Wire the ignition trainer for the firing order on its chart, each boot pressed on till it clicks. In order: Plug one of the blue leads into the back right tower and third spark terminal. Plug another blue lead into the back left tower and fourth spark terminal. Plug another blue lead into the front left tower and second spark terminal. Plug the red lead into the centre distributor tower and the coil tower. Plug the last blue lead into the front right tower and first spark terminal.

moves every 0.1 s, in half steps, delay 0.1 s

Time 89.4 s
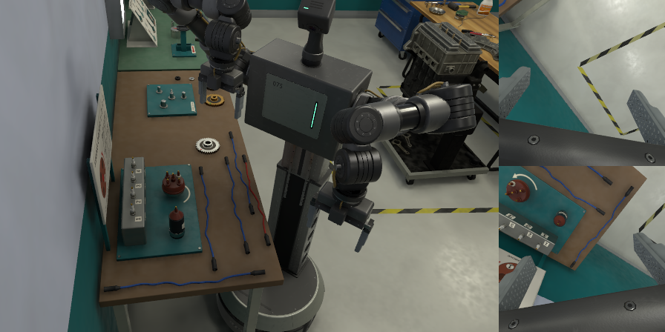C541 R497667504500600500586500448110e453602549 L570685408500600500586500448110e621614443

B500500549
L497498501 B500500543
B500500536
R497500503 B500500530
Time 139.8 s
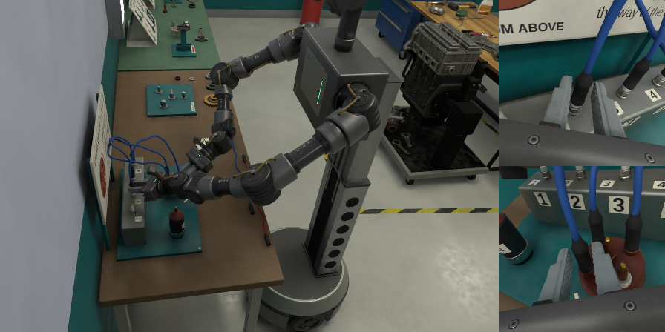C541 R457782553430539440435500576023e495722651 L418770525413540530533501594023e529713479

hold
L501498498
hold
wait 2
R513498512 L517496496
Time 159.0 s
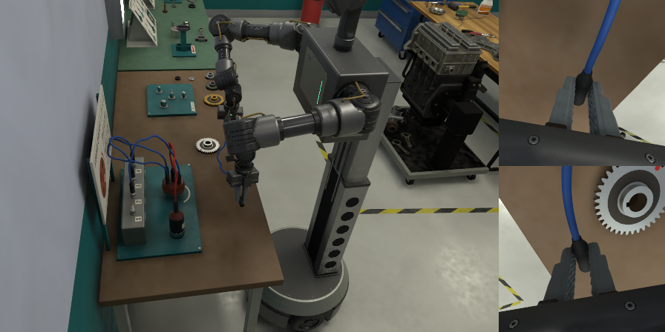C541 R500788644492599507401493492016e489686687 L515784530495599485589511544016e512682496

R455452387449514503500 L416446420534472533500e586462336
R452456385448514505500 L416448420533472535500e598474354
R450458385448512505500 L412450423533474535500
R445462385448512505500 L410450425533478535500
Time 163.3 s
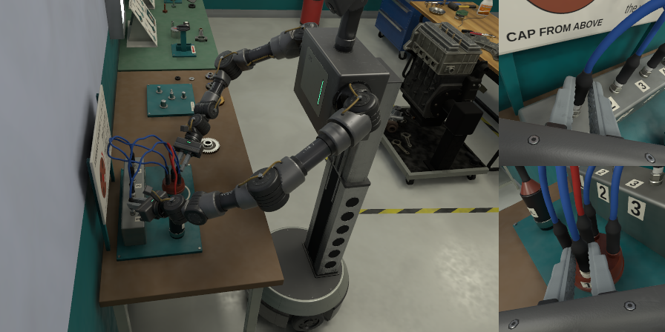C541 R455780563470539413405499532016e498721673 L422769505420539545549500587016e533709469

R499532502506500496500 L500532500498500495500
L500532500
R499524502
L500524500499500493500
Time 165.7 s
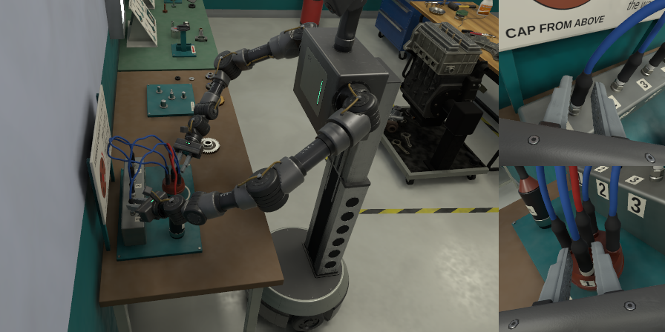C541 R455781563470539413405500533023e497721673 L422770505420540544548500588023e533709469

hold
hold
hold
L501500498
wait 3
R506498517 L516496492
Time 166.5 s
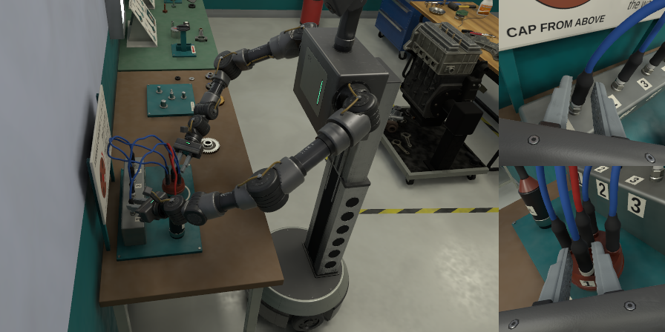C541 R455781563470539413405500533023e497721673 L422770504420540544548500588023e533709469

R512492535 L531492482
R515484547 L540482471500502500500
R515476554 L544472466502504501500
R513468570 L553464455500508500500
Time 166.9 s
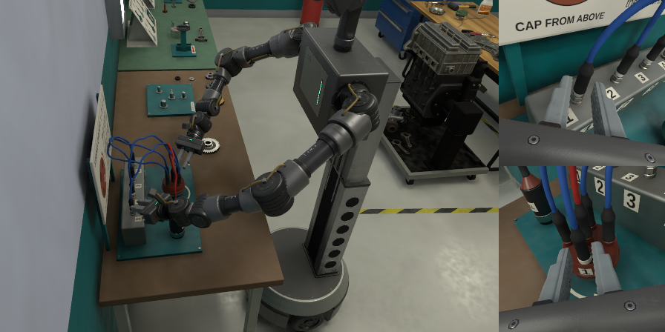C541 R457780569470540413405500533023e499719679 L427768501420540545549500587023e537707463

R512462583 L562462448500510500500
R515458590 L567456441
R521458591 L570458440500498500500
R525462577 L562460448500494500500
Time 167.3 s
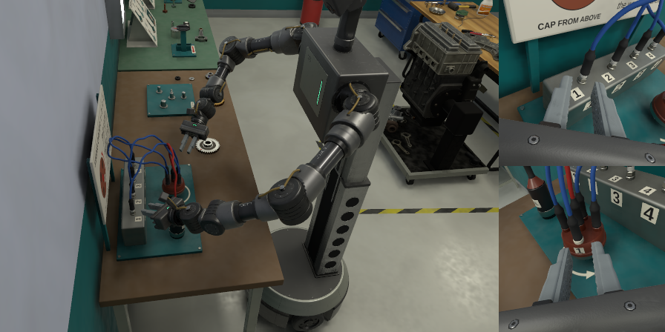C541 R459772586470540413406500533023e503711696 L440760490422540548553500585023e549699449

R523468559 L551470458502494501500
R518476542 L532480470502496501500e534478475
R513484527 L516486481500498500500
R507492514 L504492491
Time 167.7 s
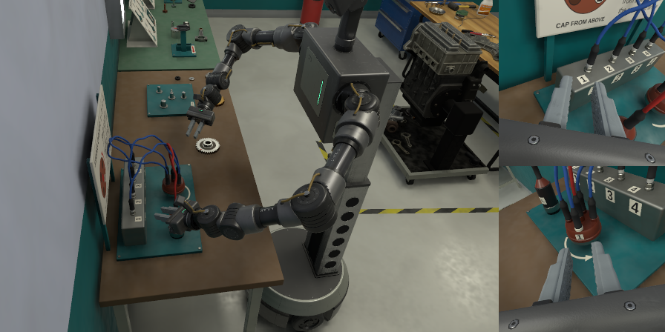C541 R464765600470539413406499533023e509704709 L451753481420540545549500587023e561693439

hold
R500500500
hold
hold
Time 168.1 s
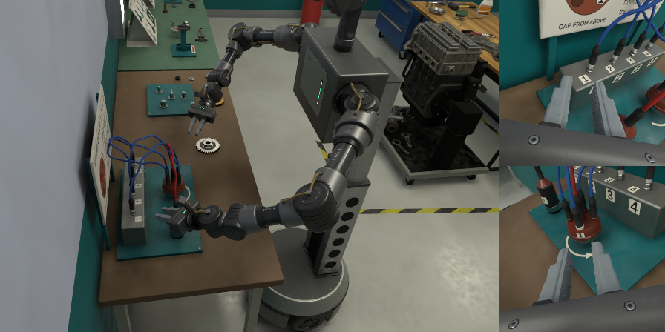C541 R465764602470539413405500533023e511703711 L452752480420540545548500587023e562692438

hold
hold
hold
hold
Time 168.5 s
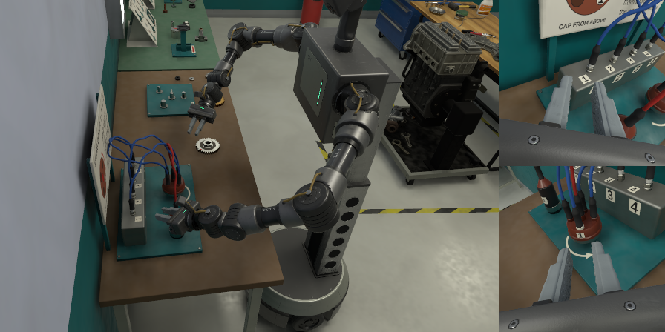C541 R465764602470539413405500533023e510703711 L452752480420540545548500587023e562692439

hold
hold
hold
hold
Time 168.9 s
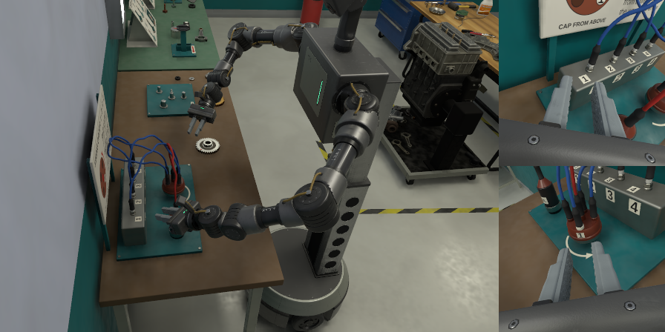C541 R465764602470539413405500533023e510703711 L452752480420540545548500587023e562692439

done
